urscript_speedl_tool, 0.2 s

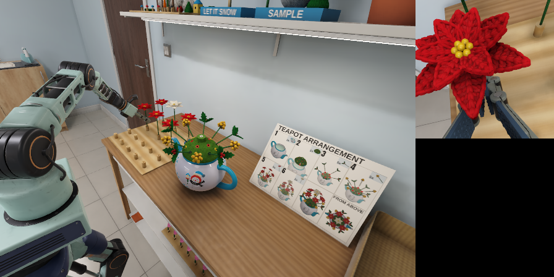R -367 582 1118, 50 72 48, 68 1 -73, 3. Base. Camera 666, 2 53 84, 100 -4 0

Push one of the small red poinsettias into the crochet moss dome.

speedl(in_tool([-0.001, 0.002, 0.002, 0.00, 0.00, 0.00]), a=5)
rq_move(255)
set_base([0.000, 0.000, 0.00])
